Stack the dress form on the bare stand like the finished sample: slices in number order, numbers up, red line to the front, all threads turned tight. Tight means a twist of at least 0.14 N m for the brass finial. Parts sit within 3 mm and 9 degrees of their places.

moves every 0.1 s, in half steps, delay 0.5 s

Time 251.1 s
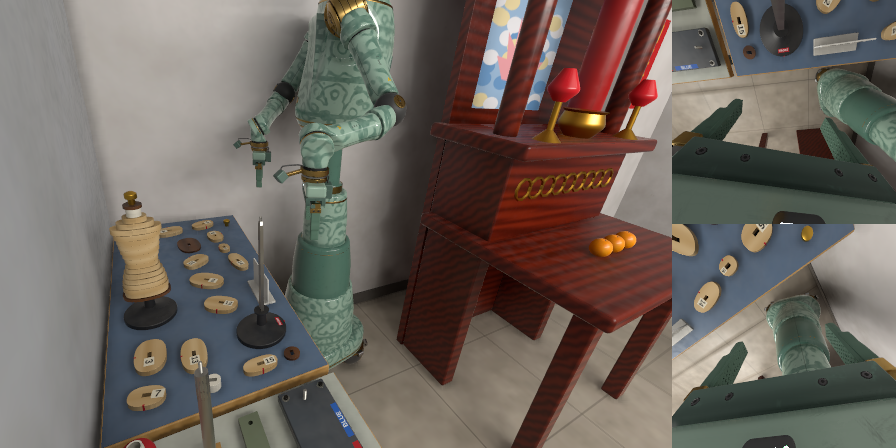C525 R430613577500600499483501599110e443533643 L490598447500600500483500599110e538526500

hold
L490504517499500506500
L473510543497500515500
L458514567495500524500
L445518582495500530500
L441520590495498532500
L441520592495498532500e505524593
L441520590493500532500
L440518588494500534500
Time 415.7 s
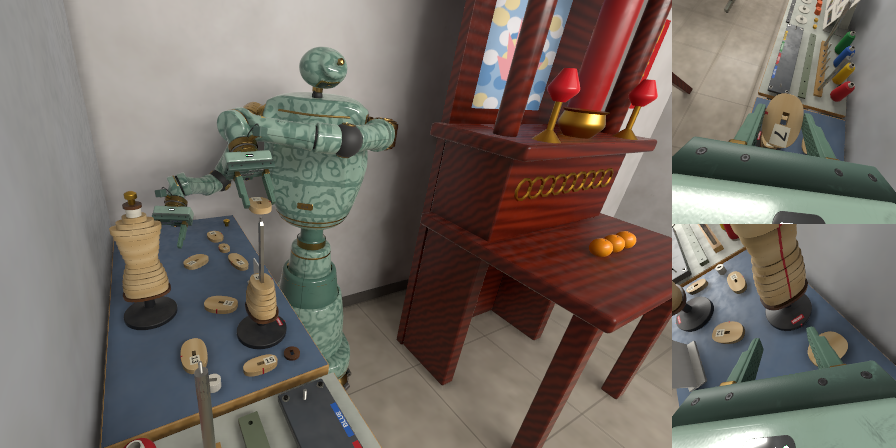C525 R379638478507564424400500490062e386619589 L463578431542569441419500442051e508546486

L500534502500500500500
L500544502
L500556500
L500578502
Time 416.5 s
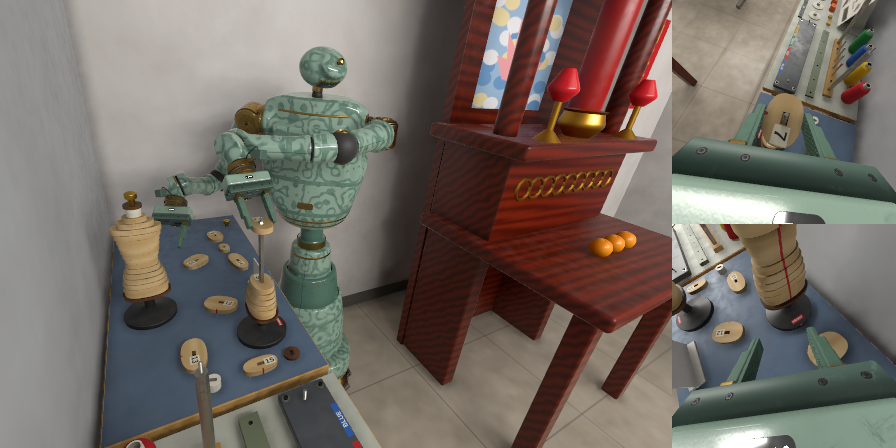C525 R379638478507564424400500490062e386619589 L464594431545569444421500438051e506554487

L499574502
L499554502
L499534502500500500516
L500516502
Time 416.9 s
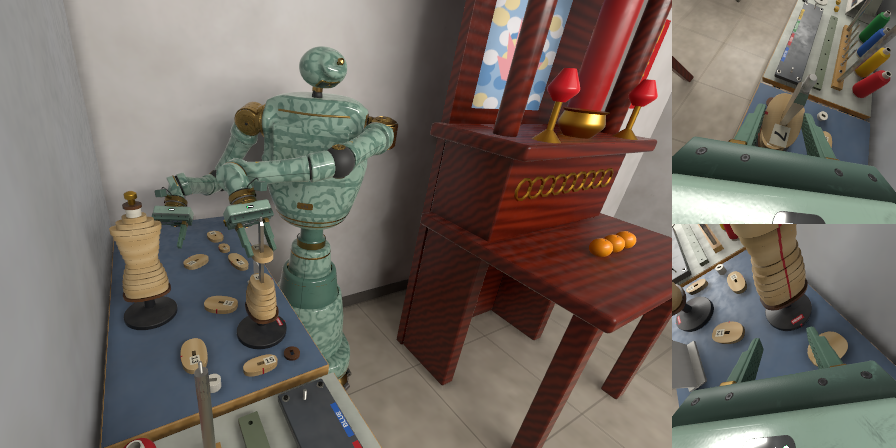C525 R379638478507564424400500490062e386619589 L464615431545570444422501438051e505566489

hold
L500500500
hold
hold
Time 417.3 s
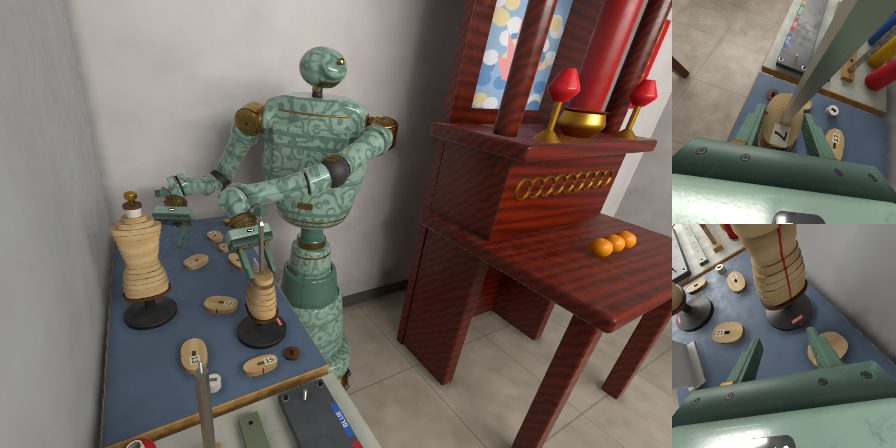C525 R379638478507564424400500490062e386619589 L464628431545569444422501438052e502573493

hold
R481514508502492500510 L484478520500506500500
R461528517502484500500 L469456542500514500500
R440538526502480500500 L464438556500520500500
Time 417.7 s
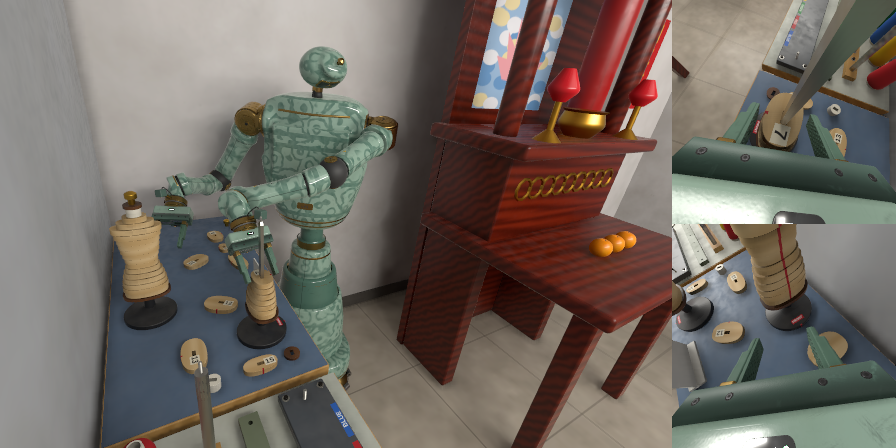C525 R379638478507564424400500490062e386619589 L464629431545569444422501438067e502573493

R432544532504478501500e458468512 L474428557500522500500
R429542537504476501500e464472506 L518430543498526499500
R429538541502476501500e469476501 L563436524498528499500
R430534545502476501500e472478496 L593442511498526499500
R432530551502476501500e475480491 L600450506500524498500
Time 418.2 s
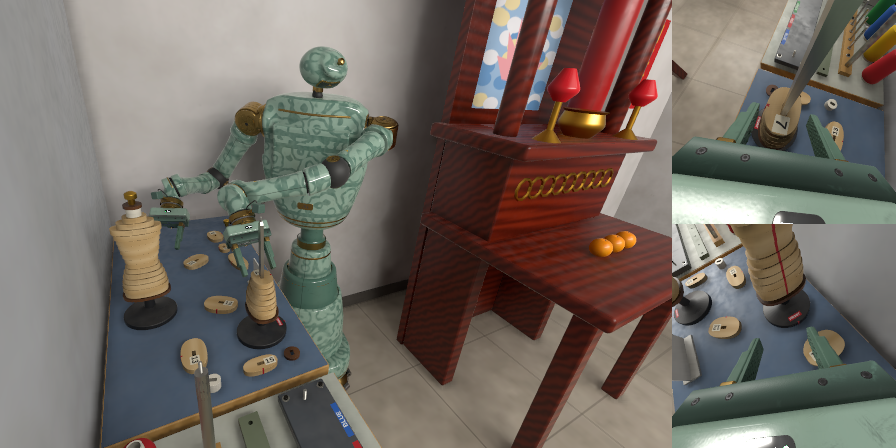C525 R374642480513565425402500483062e379614592 L459623437541570441417500444067e505570490

R431524557502474501500e477480489 L599454502500524498500
R437520558503474503500 L600456499500524498500
R452514548503480503500 L602458499500522498500
R467508536502486501500 L604456498498522499500
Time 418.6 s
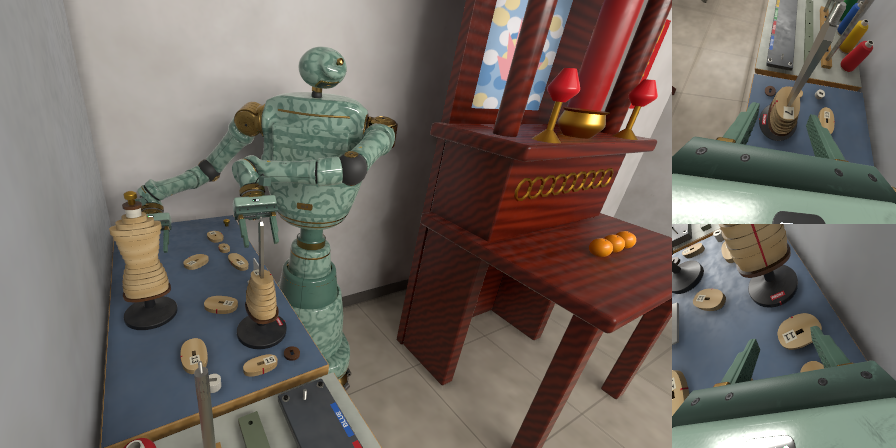C525 R358652488526567431406501466072e372609593 L465608445527569432407500462067e525564480

R483504522502492501500 L602456499498522499500
R494502508 L600456499498524499500
L601456501498524500500
L601454503498524500500
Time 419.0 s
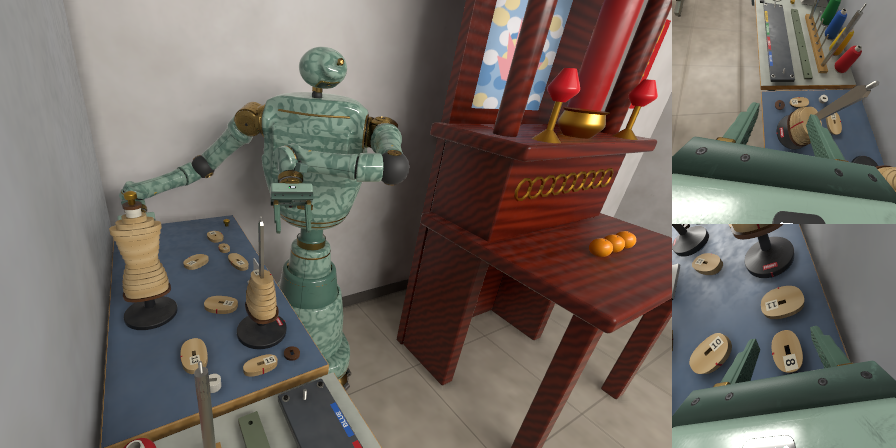C525 R344657500537569437414500449072e367605590 L486598445514568428402500480067e553561479

R500500502 L597452504498524499500
R500500502 L594452505498526499500
L594452507498526500500
L594450509498526500500
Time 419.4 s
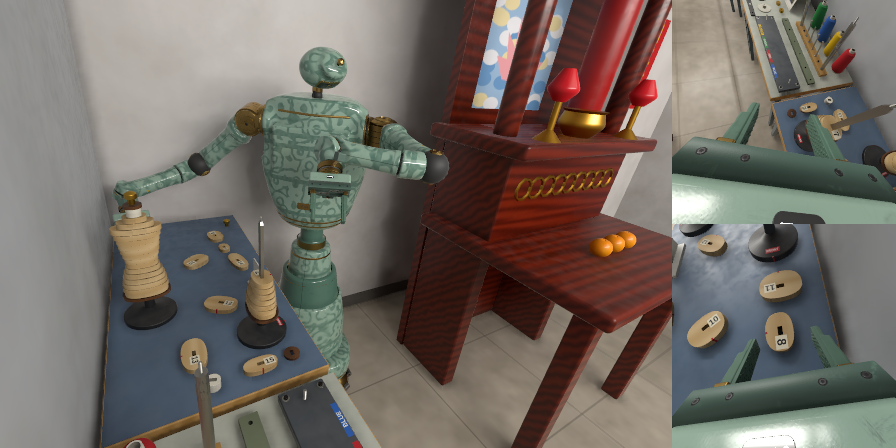C525 R340658504540569440417500444072e366604589 L508589445501567425400500498067e582560489

L592450509498528500500
L589450510498526500500
L574456510498522500500
L555468506498516500500
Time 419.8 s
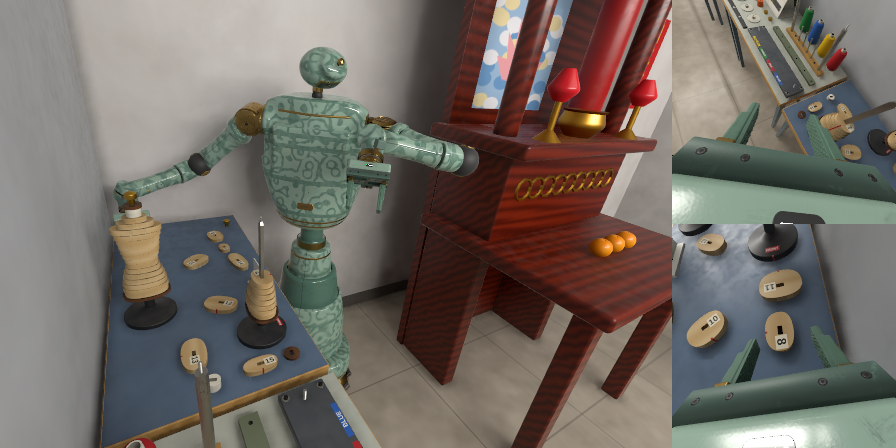C525 R340658504540570440417500444072e366604589 L528579446487566426402500517067e606556510

L529484501500508500500
L510494500
hold
hold
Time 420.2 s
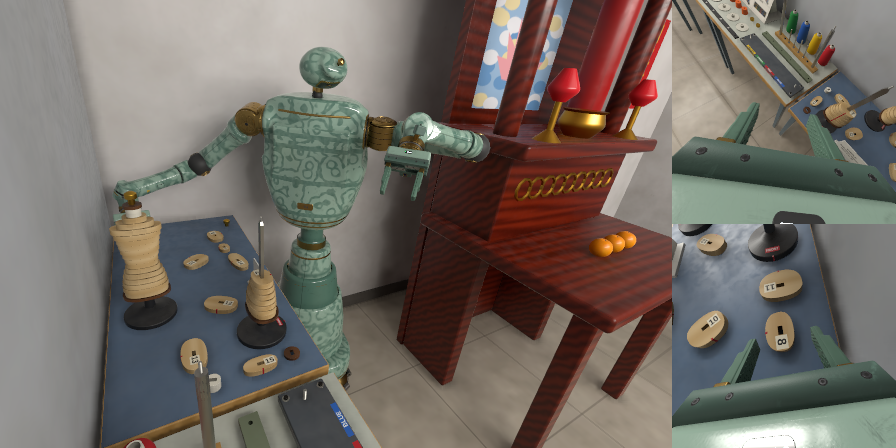C525 R341658504540570440417500444072e366604589 L548568449473565429407500536067e618550534

hold
hold
hold
L498502500
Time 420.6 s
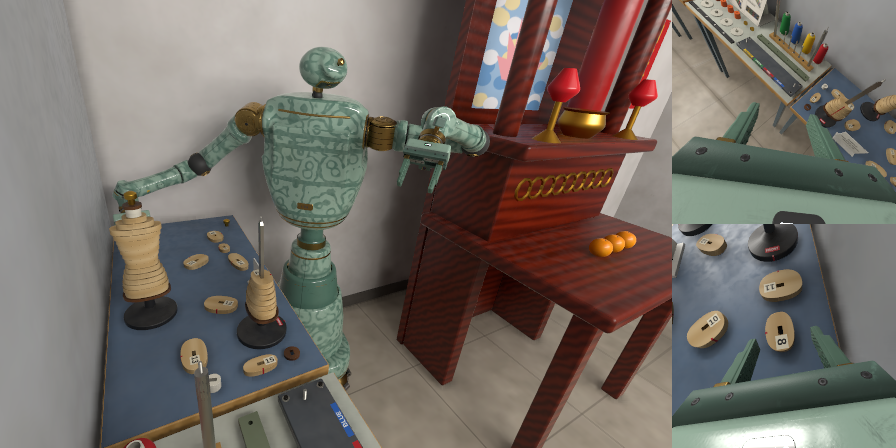C525 R341658504540570440417500445072e366604589 L554565449468564430409500541067e619550537

hold
L500500502
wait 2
R515520492500502500500
R529542483500504500500
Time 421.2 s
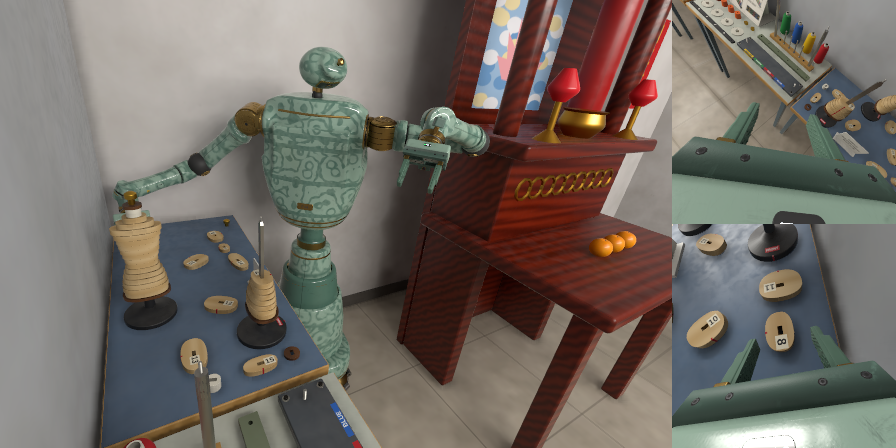C525 R341658504540570440417500445072e366604589 L554565449469564430409500541067e619550537

R533550476
R531546472500502500500
R523536476
R514524482
R506512492
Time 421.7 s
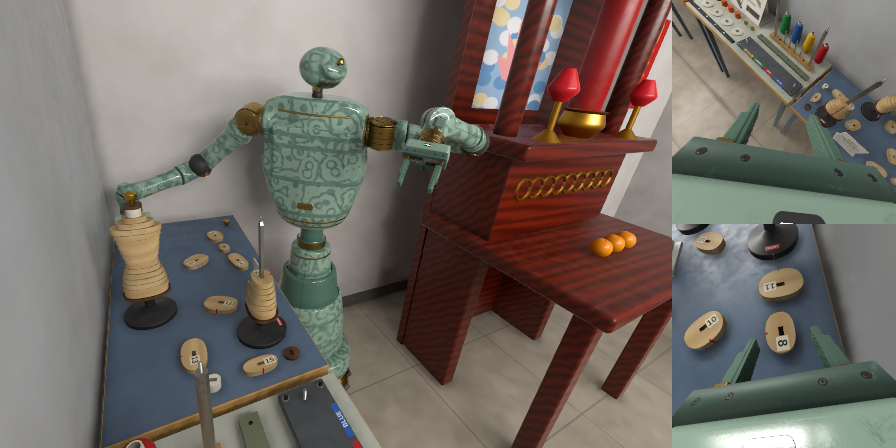C525 R344663502539570440416500446072e368606588 L554565449469564430409500541067e619550537

R501502498
hold
R500498500500500500478
hold
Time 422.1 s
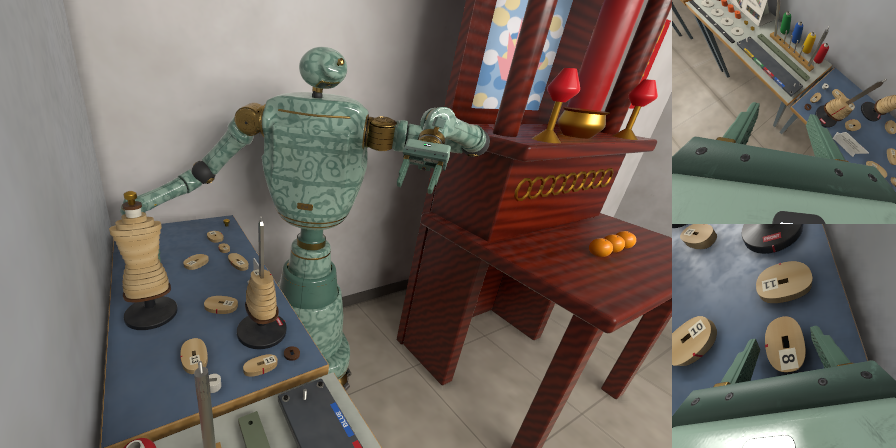C525 R349671497539569439416500446072e372611583 L554565449469564430409500541067e619550537

hold
hold
hold
R500498502500502500496
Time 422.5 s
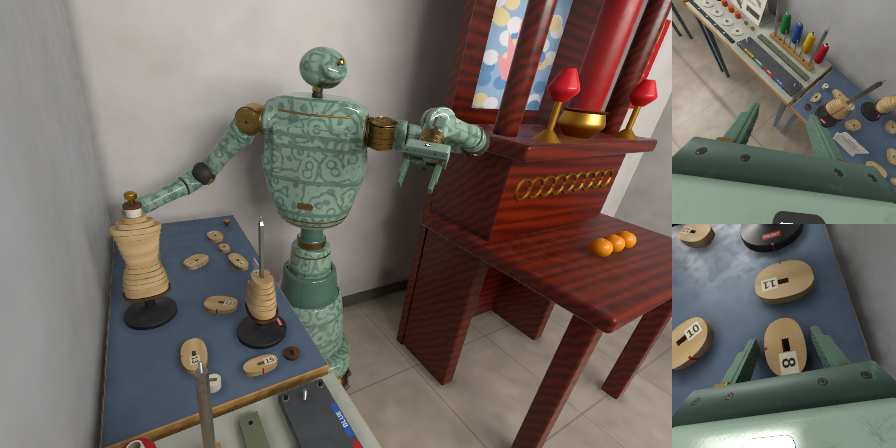C525 R349671497539569439416500446055e372611583 L554565449469564430409500541067e619550537

R500492502
R500468500500500500500
R503442497500498500500
R520424487500494500500
R539418473500490498500
R555422463500488498500
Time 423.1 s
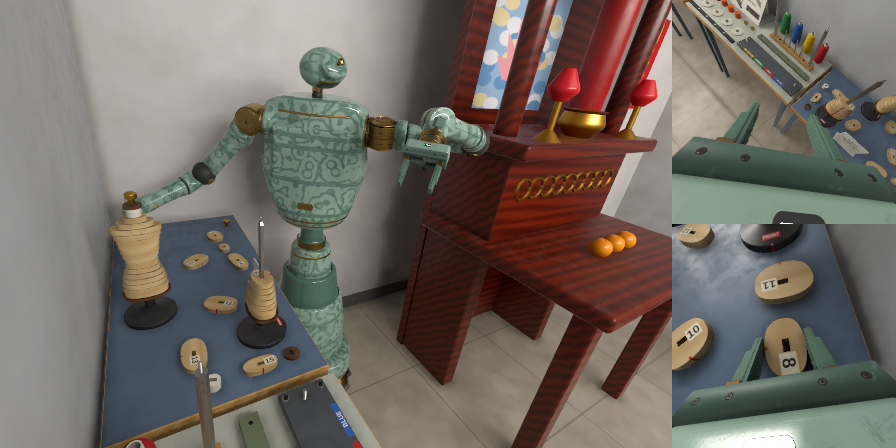C525 R349670497538570439415500447053e372611584 L554565449469564430409500541067e619550537

R566428456500488498500
R571432453500490498500
R574436454500490498500
R574440454498490499500
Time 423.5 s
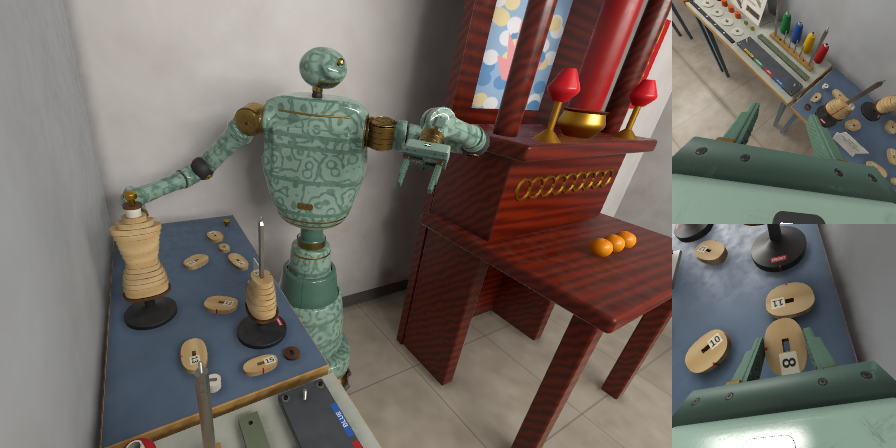C525 R353656494540570441417500444053e368606588 L554565449469564430409500541067e619550537

R576438454498490499500e493494461
R574440454500492498500e494494456
R576438454500492500500e495494450
R574440456500494500500
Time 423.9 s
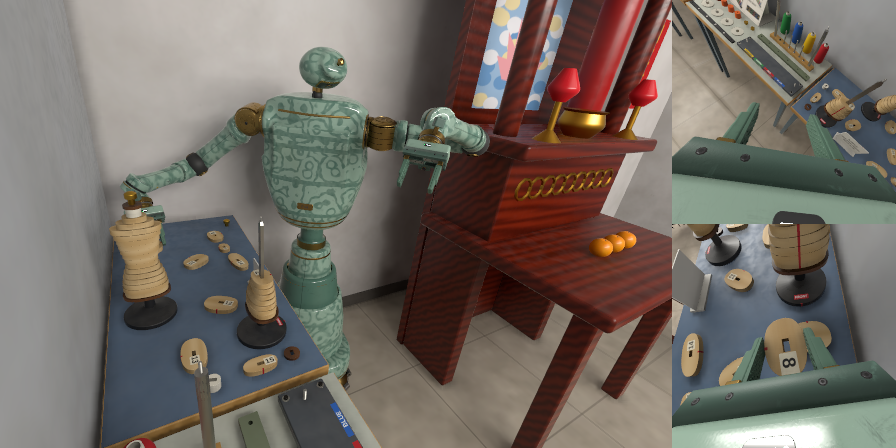C525 R368641484545570444422501438053e364602584 L554565449469564430409500541067e619550537

R574438456500494500500
R572438457
R572438455500496498500
R571436453500496498500
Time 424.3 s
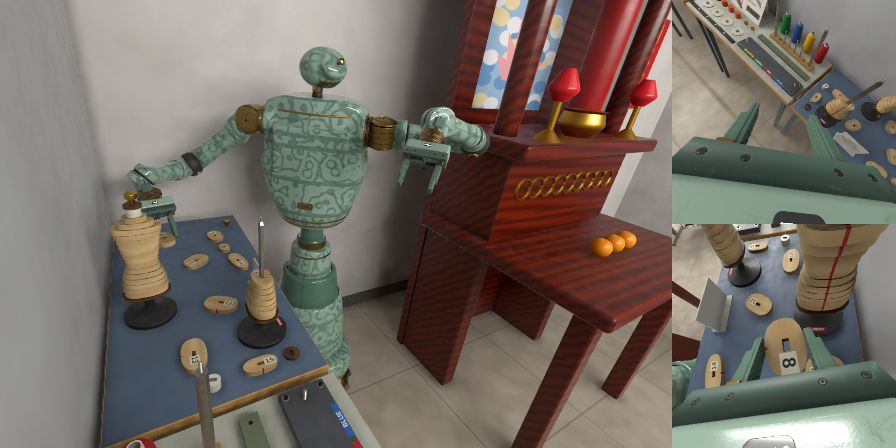C525 R384628474549569447426500433053e362600575 L554565449469564430409500541067e619549537

R569436453498496500500e521492421
R569434451498496500500e526490418
R566436450e530482415
R565436446500498500500e534476414
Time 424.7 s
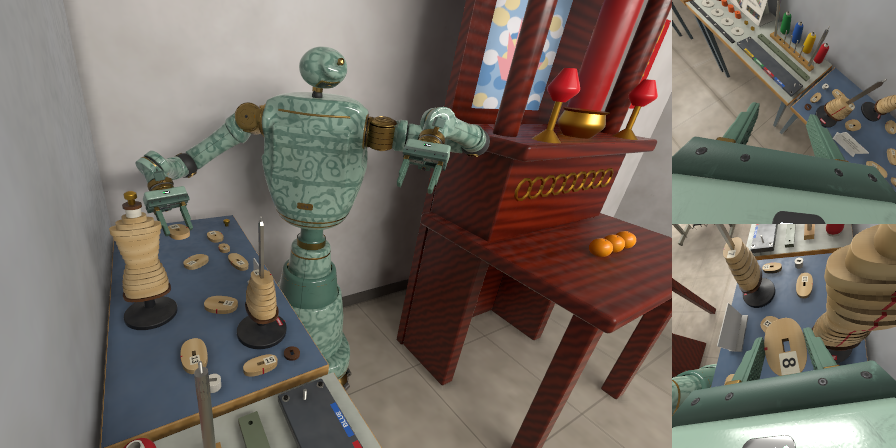C525 R400615464550570449428501430053e362598561 L554565449469564430409500541067e619549537

R563436444500496500500
R561438443
R560438441498498500500
R558440441498496500500
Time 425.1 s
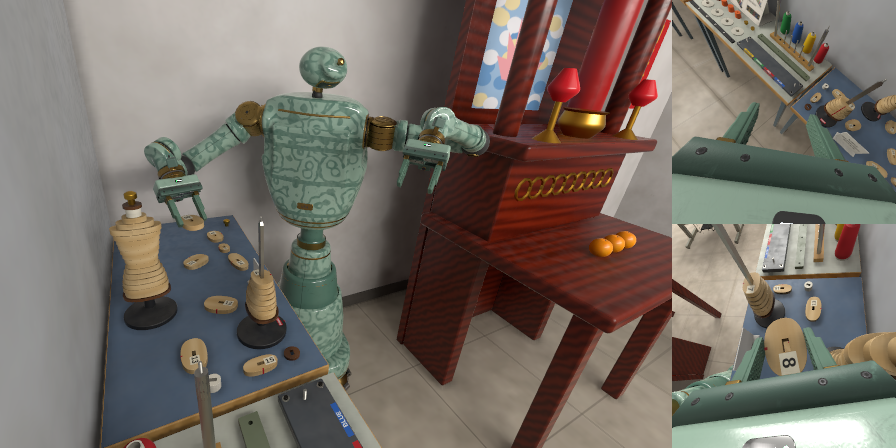C525 R415602453552569450430501429053e367595543 L554565449469565430409500541067e619549537

R556442440
R546452448
R533466464498498500500
R516482482
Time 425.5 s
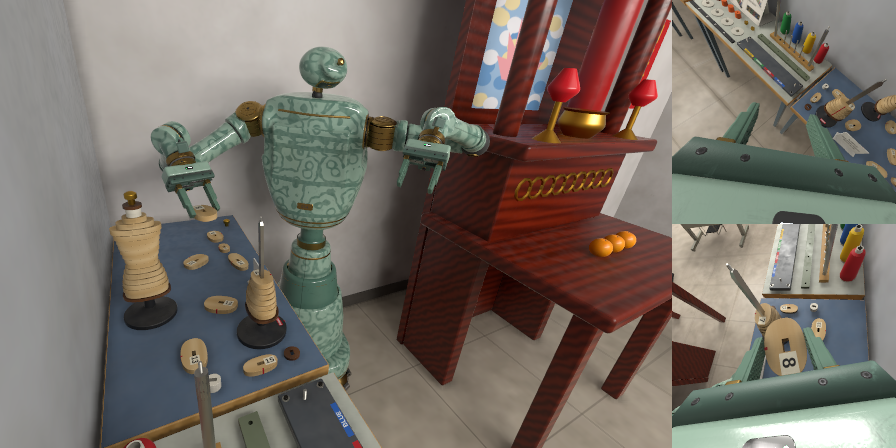C525 R428588440553570451432501427053e376587524 L554565449469565430409500541067e619549537

hold
hold
hold
hold
